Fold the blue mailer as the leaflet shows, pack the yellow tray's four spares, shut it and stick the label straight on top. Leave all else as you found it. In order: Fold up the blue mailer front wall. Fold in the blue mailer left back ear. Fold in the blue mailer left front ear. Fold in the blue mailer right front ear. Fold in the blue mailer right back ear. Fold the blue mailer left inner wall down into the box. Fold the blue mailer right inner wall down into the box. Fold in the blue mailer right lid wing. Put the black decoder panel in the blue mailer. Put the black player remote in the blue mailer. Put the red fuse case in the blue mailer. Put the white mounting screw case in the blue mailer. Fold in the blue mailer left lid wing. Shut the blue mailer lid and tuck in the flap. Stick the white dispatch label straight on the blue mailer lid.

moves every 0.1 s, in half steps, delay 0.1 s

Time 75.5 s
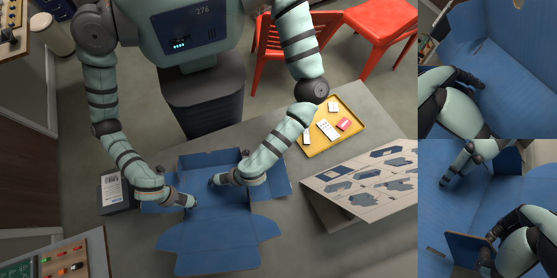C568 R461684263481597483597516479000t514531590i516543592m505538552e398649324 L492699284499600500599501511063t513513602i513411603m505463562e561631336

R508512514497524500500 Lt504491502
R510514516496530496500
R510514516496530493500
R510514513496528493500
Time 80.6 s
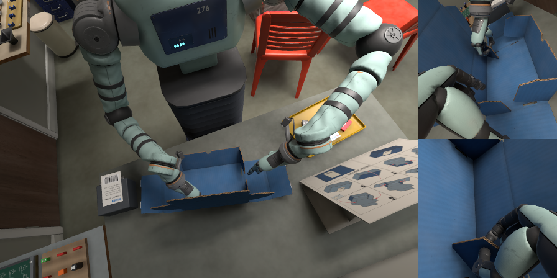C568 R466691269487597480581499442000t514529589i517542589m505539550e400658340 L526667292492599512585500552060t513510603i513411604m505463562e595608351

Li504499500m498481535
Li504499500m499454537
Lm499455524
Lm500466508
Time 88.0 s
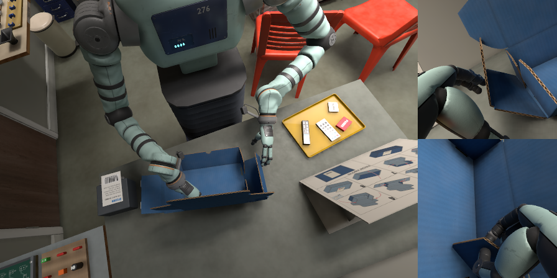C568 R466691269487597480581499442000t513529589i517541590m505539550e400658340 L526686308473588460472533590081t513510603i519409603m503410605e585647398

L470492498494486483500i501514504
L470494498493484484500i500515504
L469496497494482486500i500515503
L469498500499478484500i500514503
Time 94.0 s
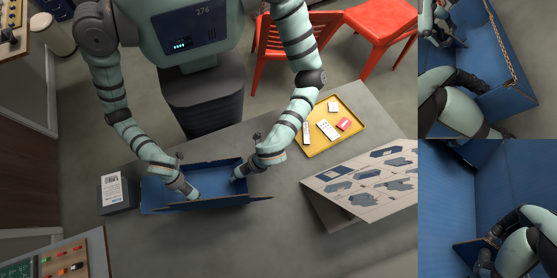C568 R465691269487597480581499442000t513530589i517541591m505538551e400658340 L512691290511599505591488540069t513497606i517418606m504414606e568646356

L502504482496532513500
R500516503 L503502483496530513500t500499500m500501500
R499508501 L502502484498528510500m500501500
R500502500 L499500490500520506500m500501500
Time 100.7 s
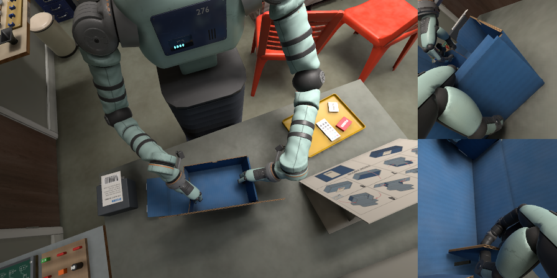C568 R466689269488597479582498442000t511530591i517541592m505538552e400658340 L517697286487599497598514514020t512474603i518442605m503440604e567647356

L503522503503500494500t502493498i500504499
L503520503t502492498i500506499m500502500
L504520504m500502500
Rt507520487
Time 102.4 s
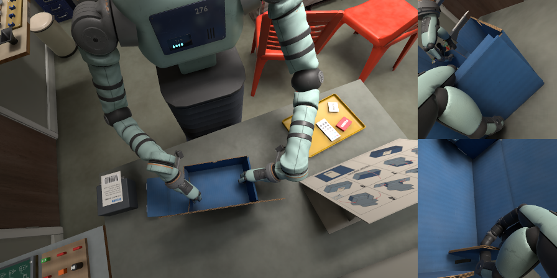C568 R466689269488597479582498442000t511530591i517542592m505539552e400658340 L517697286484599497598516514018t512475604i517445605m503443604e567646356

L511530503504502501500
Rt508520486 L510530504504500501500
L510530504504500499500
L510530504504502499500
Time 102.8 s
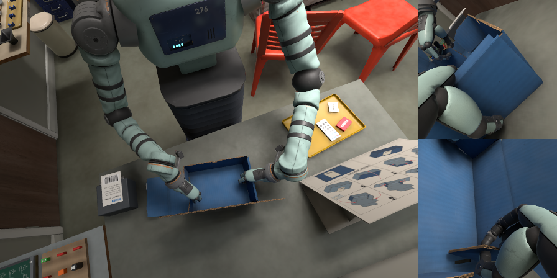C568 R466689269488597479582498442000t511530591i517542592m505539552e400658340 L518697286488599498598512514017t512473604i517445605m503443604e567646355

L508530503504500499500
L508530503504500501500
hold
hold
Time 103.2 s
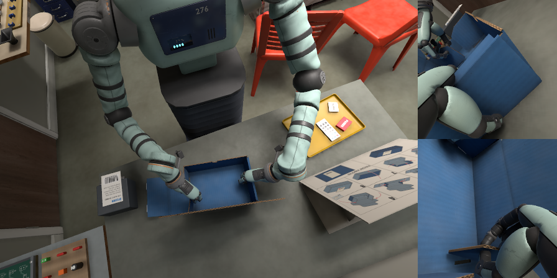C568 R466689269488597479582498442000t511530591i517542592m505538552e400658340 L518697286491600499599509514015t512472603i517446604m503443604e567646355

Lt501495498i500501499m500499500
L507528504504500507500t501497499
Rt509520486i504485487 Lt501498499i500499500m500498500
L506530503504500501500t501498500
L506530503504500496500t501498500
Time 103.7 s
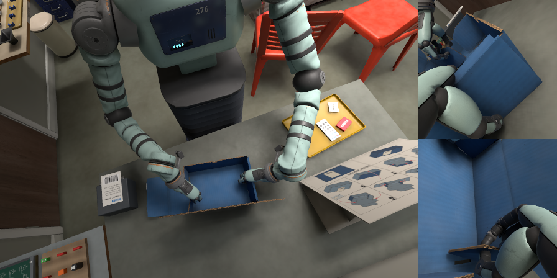C568 R466689269488597479582498442000t511530591i516542592m505538552e400658340 L518697286490599499598510514017t512473603i517444604m503442604e567646355

L506528503504500493500t501499500
L504526501504502493500
L503524503504502493500
L503526503504500493500
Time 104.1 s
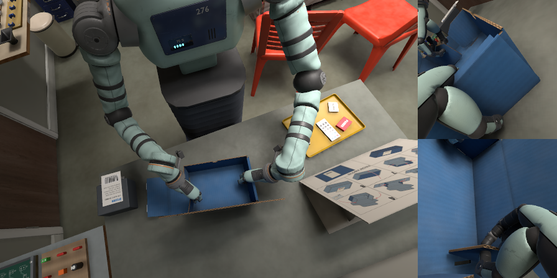C568 R466689269488597479582498442000t511530591i516542592m505538552e400658340 L518698286495600500599505514018t512473603i517444605m503441604e567645354

L501526501504500493500
L500526503i500501500
hold
hold
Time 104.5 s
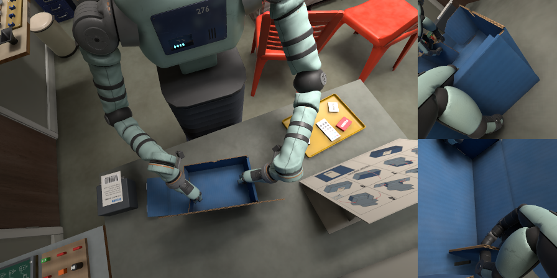C568 R466689269488597479582498442000t511530591i516542592m505538552e400658340 L518698286498600500599502514018t512473603i517444605m503441604e567645353

L503508500501500501500t501497500i500502500m500501501
L503516503503500500500t502487496i500508498m500504499
L503516503503500500500t503477491i500515495m500508498
L504510504503500503500t503474488i499517494m500508497
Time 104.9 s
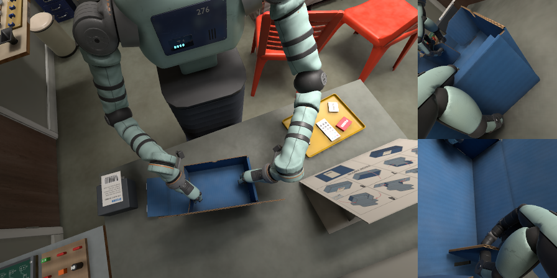C568 R466689269488597479582498442000t511530591i516542592m505538552e400658340 L518698286497600500599503514015t513472603i518445605m503443605e567645353

L504506504501500504500t504474487i499518493m500508497
Rt509521486i504485488 L504502504501500504500t504473487
L506498503500500506500t504472486i500515494m500505499
L506496503500500508500
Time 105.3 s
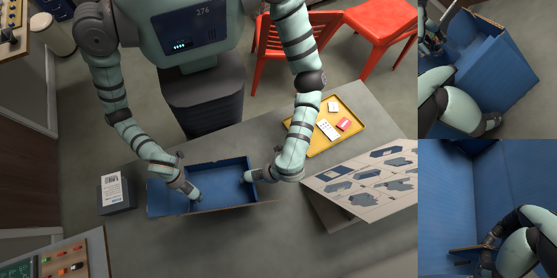C568 R466689269488597479582498442000t511530591i516542592m505538552e400658340 L518698286496600501599504514007t512469603i517450604m503449603e568645354

L504496504500500511500t504471485m501505499
L504496504498500513500i499512495
L504496504498500513500t505470484m500503499
L504496504498500513500
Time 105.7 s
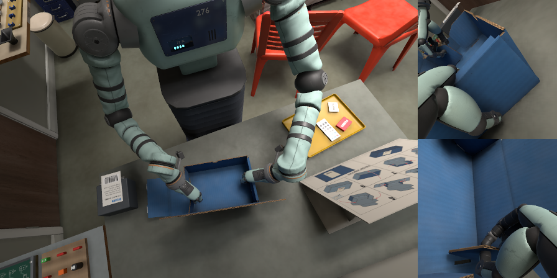C568 R466689269488597479582498442000t511530591i516542592m505538552e400658340 L519697286493600500599507514004t512469604i517453603m504452603e568645355

hold
hold
hold
L503506503498502516500
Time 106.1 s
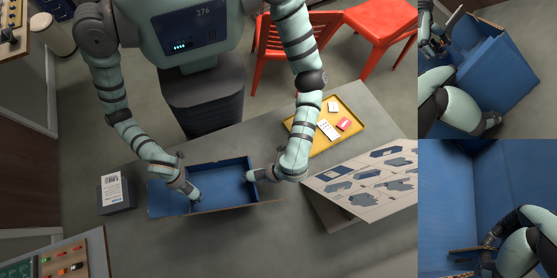C568 R466689269488597479582498442000t511530591i516542592m505538552e400658340 L519697286491600500599509515005t512470604i516453603m503452603e568645355

L504516504497502523500i501510496
L504524504t505469484
L507530504500500508500t505469484i500511494m500502499
L506532506501500504500
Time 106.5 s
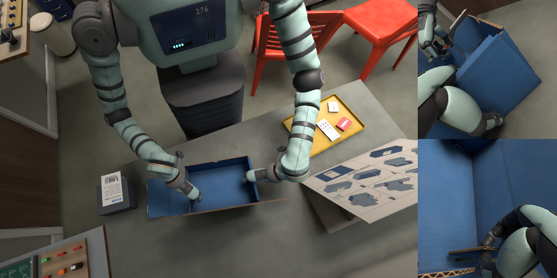C568 R466689269488597479582498442000t511530591i516542592m505539552e400658340 L519697286487599499598513514005t513472604i518455603m503454602e567646355

L504532504503500500500
L503530506503500494500
Rt511521485 L501528504501500493500t504470485
L501528504503502497500i500513494
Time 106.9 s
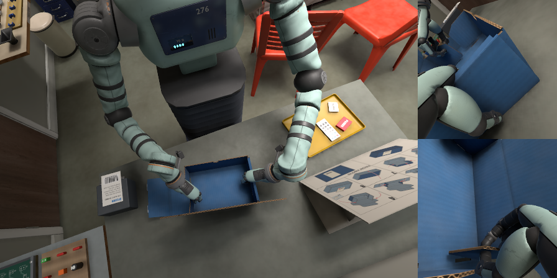C568 R466689269488597479582498442000t511530591i516542592m505538552e400658340 L519698286494600500599506514004t512469603i517453603m503452602e568645354

hold
hold
L499510504
L501498504
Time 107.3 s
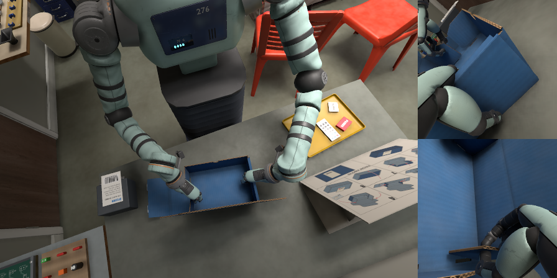C568 R466689269488597479582498442000t511530591i516542592m505538552e400658340 L519698286495600500599505514004t512469603i516453604m503452603e568645354

R506500503 L507496507
R513500507 L514496511
R521498516 L524496519
R528498520 L534496523
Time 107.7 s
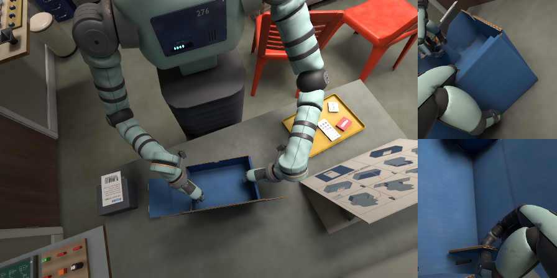C568 R468689270488597480582498442000t511530591i516542592m505538552e401659340 L521697287496600501599504514004t512468603i516452604m503451603e569645355

R534500520 L537498523
R532500519 L535498522
R525500514 L528498517
R517500511500498500500t508517490i503489492 L521498513t503480491i500512495m501504498
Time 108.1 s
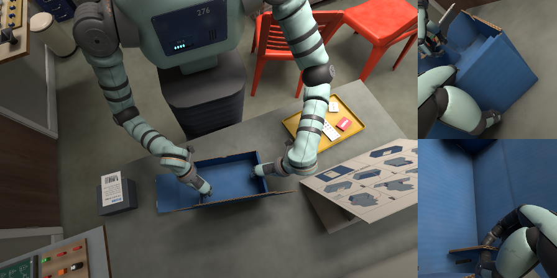C568 R476689274488597479582498442000t511530591i516542592m505538552e406660342 L528697292496600501599504514004t512468603i516452604m503451603e574644360

R507500507500486500500t504506497i501496497 L510494507t501493498i500504499m500501500
R499498504499474501500t500499500i500501500 L504490504500500503500t500501500i500499500m500499500
R494498500496468501500t500498500 L501484504499500507500i500499500
R496498501496466501500t500497500i499502501 L500478503497498508500t500498499
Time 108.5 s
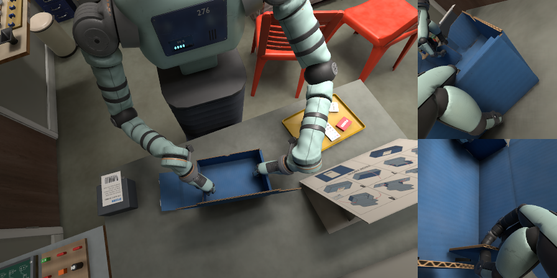C568 R477689275489597477589499454000t511529591i516542592m505538552e405659340 L531696293495600501599505514008t512471604i516451604m503450603e576644361

R497498503496466501500t500497500i499503501 L499474501t500497499m500499500
R496498501499466501500t501495500i499507500m500500502 L499468501t500499499i500496500m500496500
R496498501499466501500t501491500i498513499m500497504 L500448503500502500500t500508499i500489501m500489501
R496496501497466500500t502491500i499513499m500500506 L497430503500502497500t501515499i501483501m500484502
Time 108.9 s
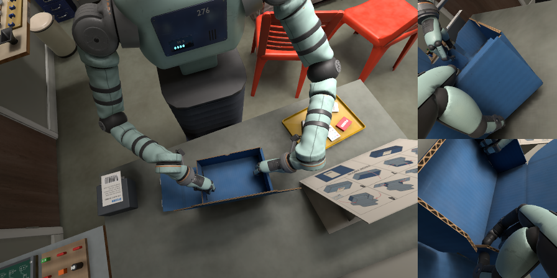C568 R476689275495596472598499479005t511525591i515547592m505538553e398655334 L531690293492600500599508515015t512476605i516449604m503448603e578643362

R497496503497466500500t502493500m500498507 L487424498500500497500t501521498i501480501m500483502
R496498501497466503500t502498500i500503500m500500506 L475430497500500497500t501523498i501480500m500481501
R492498500499468501500t500495500i499506500 L456450493501500496500t500518500i501481500m500480500
R489496503500474500500t500497500i499504500m500501502 L439474490501500496500t500514500i501484499m500481500
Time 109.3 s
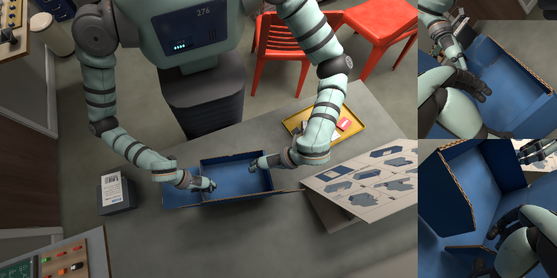C568 R476689275501595469600500505017t514517591i514558592m505536561e394650328 L527675292496600500599504514062t513499603i517425606m503426606e583637359

R491486503500486500500t499492501i499509500 L436502490501500496500t500508500
R496474501t499489506i499512504 L444526491500500497500i500495499e456522478
R499458501501500499500t500487511i499516511 L462548495499500499500e458530494
R497444503503502500500t500485511i500517512 L482564498499500499500t500501500e465530504
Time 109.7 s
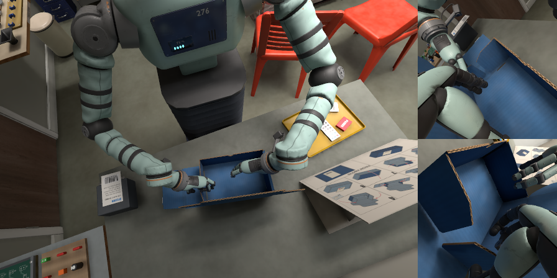C568 R474686275504595470599500514033t513507595i513570595m505537562e391647324 L514678289499600501599501514081t513510603i518411604m503410606e576638352

R490444504507506499500t501486507i500516507 L494562503
R479454504513512499500t501490502e483484491 L499554504
R470466504518516499500t500495500 L500540503
R463478505523520497500t499497499 L500526500
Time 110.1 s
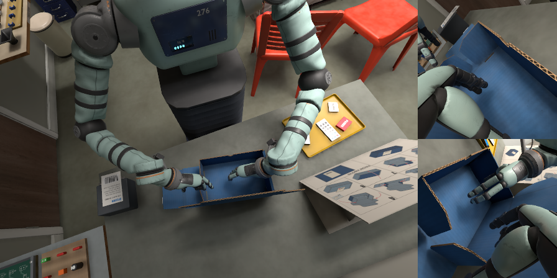C568 R471675275503597476600499507058t514492604i513589604m505537562e387643321 L513691289499600501599501514081t513511603i518412605m503410606e570643354

R459484507524522499500 L501520501
R458484505524524499500 L500518503
R458484505525524497500 L500512503
R459486507525522497500 L500508503
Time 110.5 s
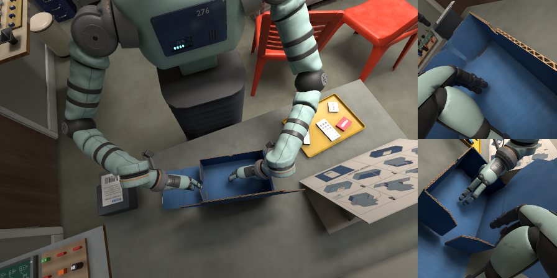C568 R462672277502600494599497489061t512489603i513589604m505537562e381639322 L513696289499600501599501514081t513511603i518412605m503410606e568645354

R463486505523522500500 L501512501
R466488505520520500500 L501516501
R474492505516514499500 L500518503
R484494501510508499500 L500524503
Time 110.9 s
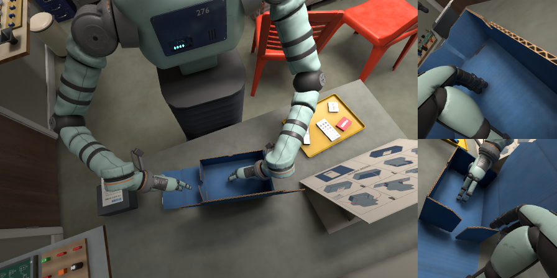C568 R454669278503599510596499473061t512489603i513589604m505537562e374634323 L513698289498600500599502514081t513511603i518412605m503410605e567646355

R493496499 L501524501
L501524501
Lm500499502
Lt500498501
Lt500497501
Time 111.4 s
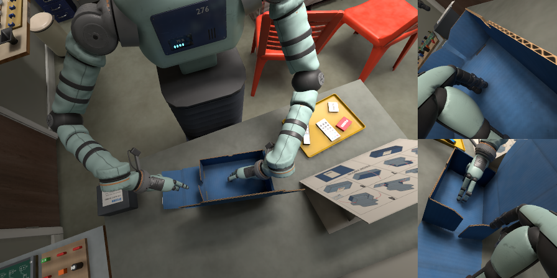C568 R452669279504599513596500471061t512489603i513589604m505537562e373633324 L512699289497600499599503514081t513512603i518412605m504411604e566646355

hold
Lt500496501m499498503
Ri501500500m500500505
Ri503500500m499502519
Ri504500501m498521537 Lm499498502
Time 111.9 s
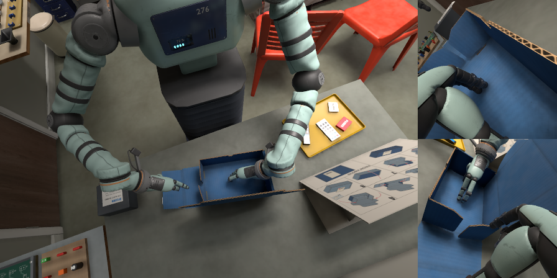C568 R453669279504599513596500471061t512489603i513589604m505536565e373633324 L512698289496600499599504514081t513512603i518412605m504411605e567646355

Ri504500501m498548537 Lt499495502
Rm499550522
Rm500529507 Lm499497502
Rm500514499
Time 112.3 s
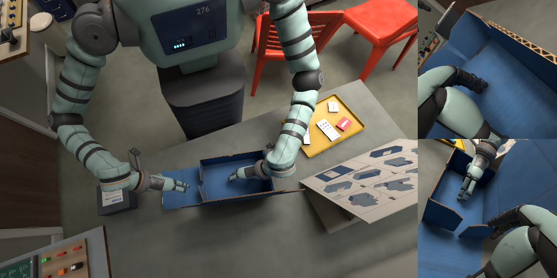C568 R453669279504599513596500471080t512489603i517589604m503581606e373633324 L513698289496600499599504514081t513512603i518412605m504411605e567646355

Lm498497502
hold
Rm500502500 Lt499495501
hold
R497500497501502499500t500510502i500495501m500494501
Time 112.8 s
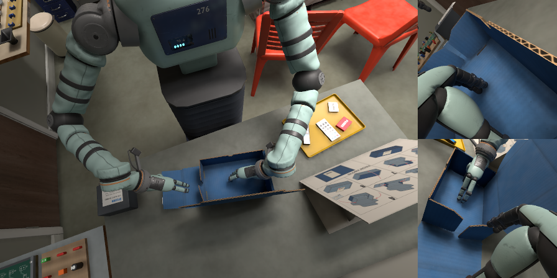C568 R453669279504599513596500471080t512489603i518588605m503589605e373633324 L513698289496600499599504514081t513511603i518412605m504410606e567646355

R492502497504506499500t500516501i500489500m500488500 Lm498497501
R486502497507512499500t500516501i500489500m500488500
R479506498511518494500t500511500i500493499m500489500e488506523
R472508500514524492500t500505500m500495500 Lt500494502
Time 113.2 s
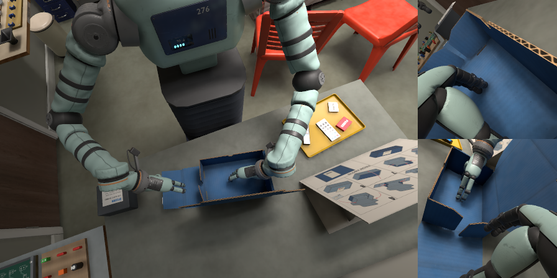C568 R451669279506599515594500466063t513503605i517577606m503579605e372633325 L513698289496600499599504514081t513511603i518412605m504410606e567646355

R466508500514528492500i500496500m500495500
R463510500516528493500t500503500i500499500m500499500 Lt500494501m498497500
R463510500517528492500t501509500i500495500m500498500
R463510500517530492500t501500500i500498500m500498500
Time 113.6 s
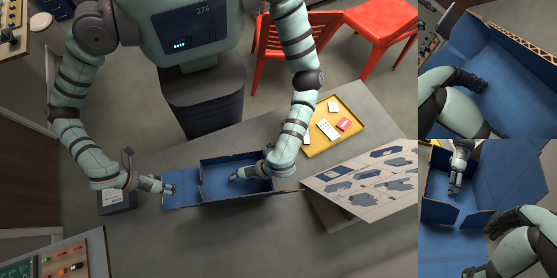C568 R444671280516596524586499448052t513508604i517573605m503573605e367633332 L513698289496600499599504514081t513511603i518412605m504410606e567646355

R463510500517530492500t500498500
R465512501517530492500 Lt500494501m498498501
R463512500516530493500m500499500 Lt500494501
R463510500516528493500
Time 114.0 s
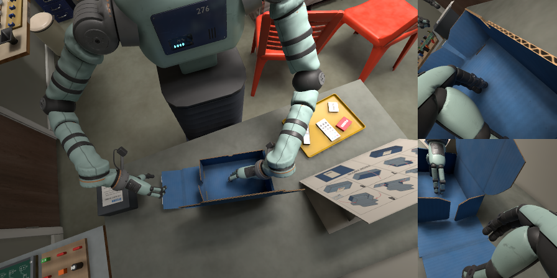C568 R437673281529591531571502430049t513509605i517571605m503571605e362632340 L513698289497600499599503514081t513510603i518412605m503409605e567646355

R465510501517528492500 Lt500496500
R466514500517528492500e491504534 Lm498499502
R470520501513524493500e497510531
R480530500510520496500 Lt500494501
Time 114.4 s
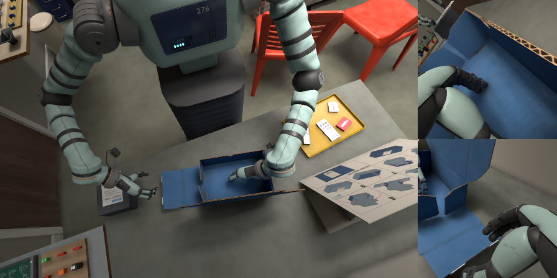C568 R429675282541584534554507416050t513508605i517571605m503571605e359632347 L513698289497600499599503514081t513511602i518412605m503409605e567646355

R489542497507512499500 Lm498499502
R497550497504506499500
R501552499 Lm498500502
R503544497
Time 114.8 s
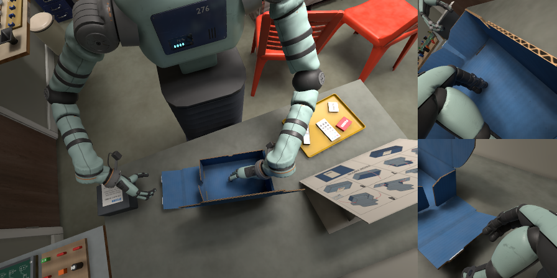C568 R426684282547581534546511412050t513508605i517571605m503571605e361636350 L513698289497600499599503514081t513511602i518412605m503410605e567646355

R501532496
R501518496 Lm499500502
R501508499500500500500
hold
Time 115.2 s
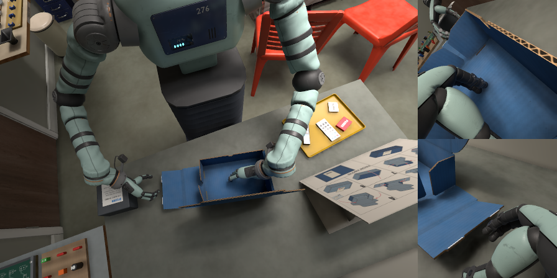C568 R427691282547581534546511412050t513508605i517571605m503571605e364639351 L513698289497600499599503514081t513511602i518412605m503410605e567646355

hold
hold
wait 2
R499500493 Lm498501501
hold
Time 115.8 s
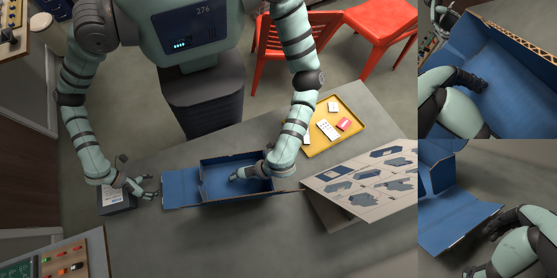C568 R427692282547581534546511412050t513508605i517571605m503571605e364640351 L513698289497600499599503514081t513511602i518412605m504410605e567646355

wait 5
Lm499501503
hold
hold
Lt501494501
hold
hold
